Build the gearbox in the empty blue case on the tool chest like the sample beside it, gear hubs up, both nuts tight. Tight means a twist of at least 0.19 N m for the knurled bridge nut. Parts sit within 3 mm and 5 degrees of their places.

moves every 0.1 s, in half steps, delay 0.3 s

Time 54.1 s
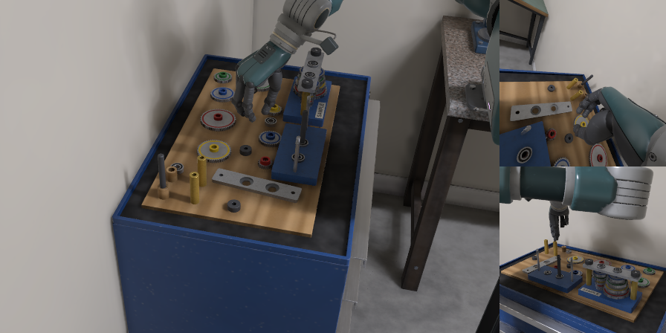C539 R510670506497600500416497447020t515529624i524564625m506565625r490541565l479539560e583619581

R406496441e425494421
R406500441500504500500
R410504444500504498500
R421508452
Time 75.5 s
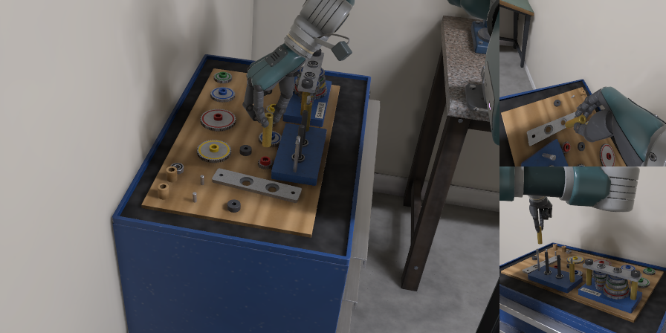C539 R518661490499600499408499461010t516533625i524557626m506559626r490543557l478541552e574618575

R524504506e523502514
hold
hold
hold
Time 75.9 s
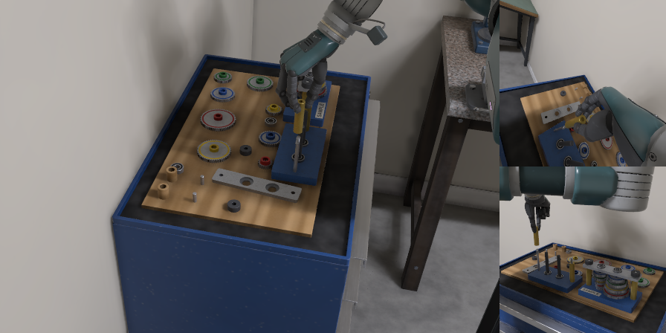C539 R531658496500600499408499462010t516533625i524557626m506559626r490543557l478541552e585615582

R502506498
R502514498
R500518498
R500516498
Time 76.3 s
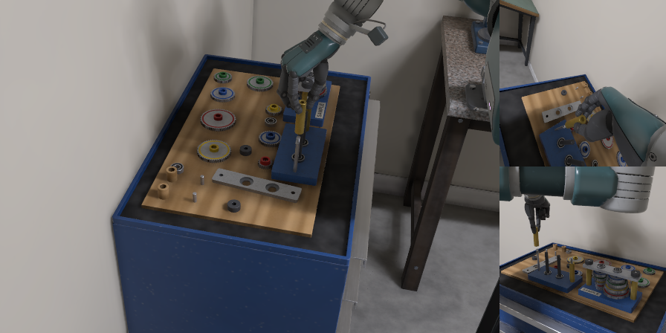C539 R531659496500600499408500461010t516533625i524557626m506559626r490543557l478541552e585616583

R500516496
R502518496t499508498
R504512496
hold
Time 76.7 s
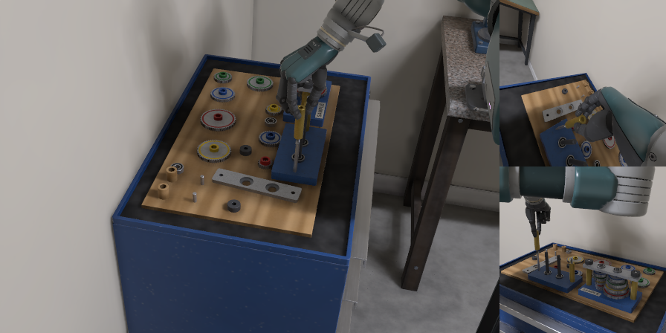C539 R531662496500600499408500461010t516533625i524557626m506559626r490543557l478541552e586617583

hold
hold
R500516498
R500534498
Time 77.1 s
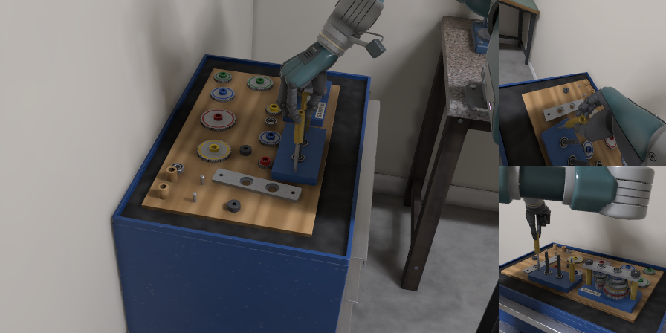C539 R531665496500600499408500462010t515533625i524557626m506559626r490543557l478541552e586619583

R502552496
R502560496
R502562496
R504556498e508520499
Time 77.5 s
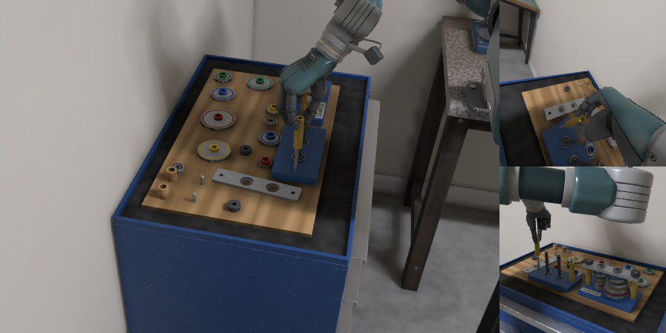C539 R531668496501600499408500462010t515533625i524557626m506559626r490543557l478541552e586621583

R502542498
R502528498
hold
R502502496
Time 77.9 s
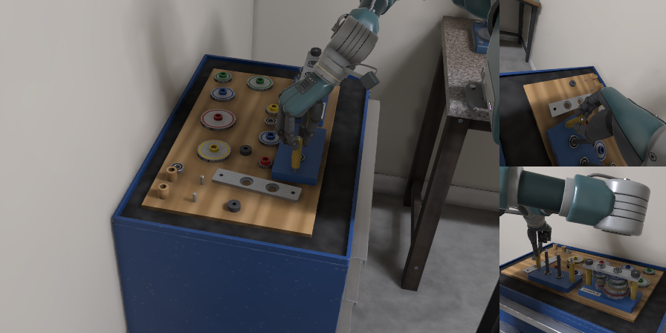C539 R531682496501600499408500462011t515533625i524557626m506559626r490543557l478541552e587627582

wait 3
Rt500506498i500498499m500497499
R500498498t500502500i500499500m500499500
Rt500499500i500501500m500501500
Rt500499500i500502500m500501500
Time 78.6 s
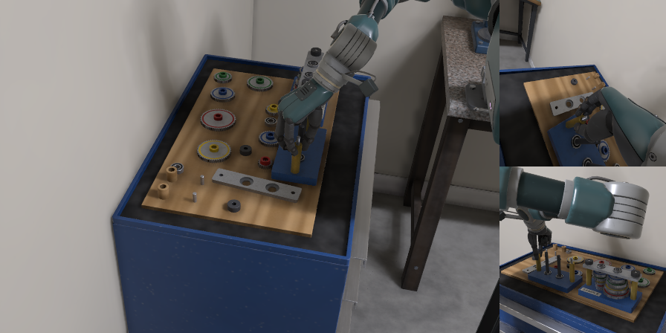C539 R531684496500600499408500462010t515532625i524557626m506559626r490543557l478541552e588628581

Rt500498500i500502500m500502500
Rt500498500i500503500m500503500
Rt500495500i500507500m500506500r500499501l500500501
R502488496t500497499m500505499r500498503
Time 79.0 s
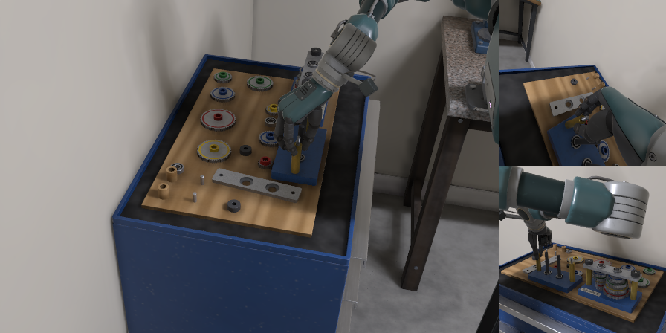C539 R531684496500600499408500462013t515531625i524558626m506560626r490543557l478541552e588628582

R502472496t500499499m500503499r500499503l501498505
R502454496r500498504
R502444498r500499506l500500503
R500452498l500500503
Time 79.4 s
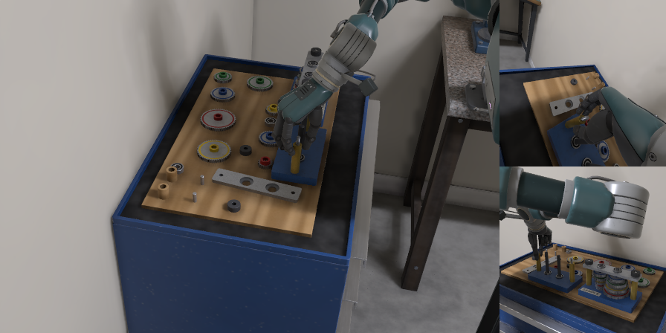C539 R531683496500600499408500462023t515527625i524564626m506565626r490542558l478541553e587628582

R502468498r500501503
R502484496r500500502
R502494498r500500501
hold
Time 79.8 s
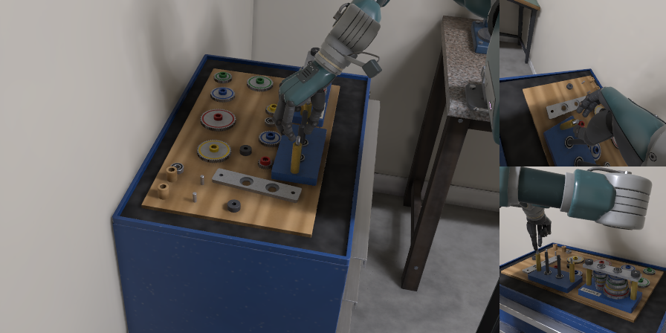C539 R531674496500600499408500462023t515528624i524566626m506566625r490540564l478540557e587623582

Rl500500501
hold
Rt500498501i499504501m500498499
Rt500487502i498516502m499487489
Rt500473501i496529501m499481472
Rt500465499i493533498m500480457
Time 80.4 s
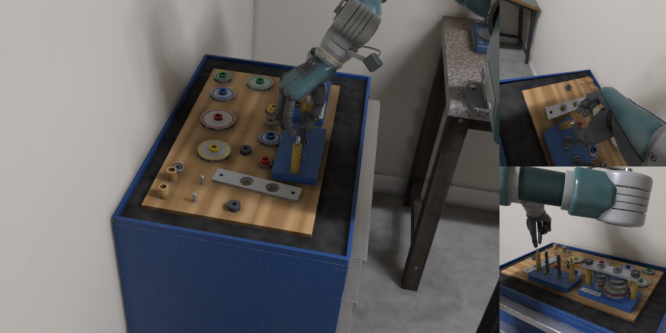C539 R531671496500600499408500462023t515528624i524566626m506566625r490540566l478539560e587622582

Rt500471497i494525496m501490464
Ri495512496m501498481
Rm500499493
Rm500500495
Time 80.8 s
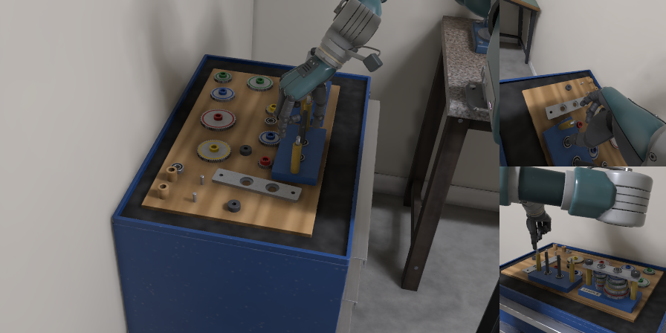C539 R531672496500600499408500462050t515504626i520593627m505546598r490540566l478539560e587622582

Ri500501500
R498500500t501509502i500489502
R491500509t500515502i500483499
R481502521498498500500t500515500i500484497
